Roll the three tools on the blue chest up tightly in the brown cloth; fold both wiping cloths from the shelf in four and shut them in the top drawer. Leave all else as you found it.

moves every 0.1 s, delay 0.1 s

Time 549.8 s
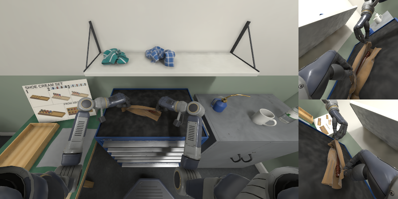C546 R516627350470589534427456552000t514540625i521553626m503546625r488547622l473549609e542634257 L468624354535586536424549457000t513459625i520448626m504453624r488453622l472451610e420629260 E500546

R498506491501506495500 L499509492500492505500
R499507491500506495500 L499509493500492505500
R498508491500506496500 L499509494500492505500
R498509492500506496500 L499509494500492505500
R498509493500506496500 L499510495500492505500
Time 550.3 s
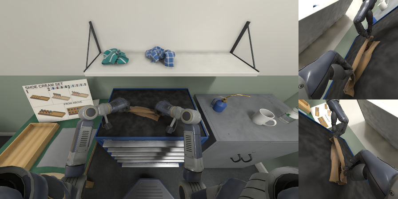C546 R514631346482591538429462559000t514540625i521553626m503546625r488547622l473549609e546636248 L467629351521589541427542446000t513459625i520447626m504453624r488453622l472451610e428633252 E500546

R499509493501506496500 L500510496500493505500
R499509494501506496500 L500509496500494504500
R500505496500504497500 L499505497500496502500
hold
hold
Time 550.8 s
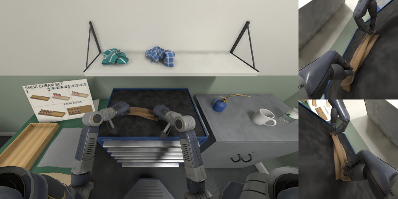C546 R513635343491591540433465565000t514540625i521553626m503546625r488547622l473549609e549637244 L466634350512590542431538438000t513458625i520447626m504453624r488453622l472451610e433635248 E500546

hold
hold
L500500499
hold
hold
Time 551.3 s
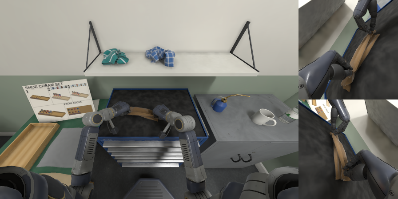C546 R513635343491591540433465565000t514540625i521553626m503546625r488547622l473549609e549637243 L466634349511590542431538438000t513458625i520447626m504453624r488453622l472451610e433635248 E500546

hold
hold
hold
hold
hold
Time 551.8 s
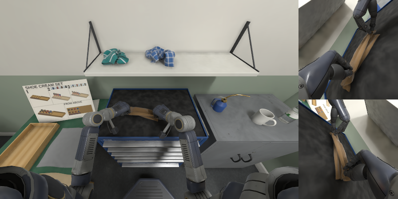C546 R513635343491591540433465565000t514540625i521553626m503546625r488547622l473549609e549637243 L466634349511590542431538438000t513458625i520447626m504453624r488453622l472451610e433635248 E500546

hold
hold
hold
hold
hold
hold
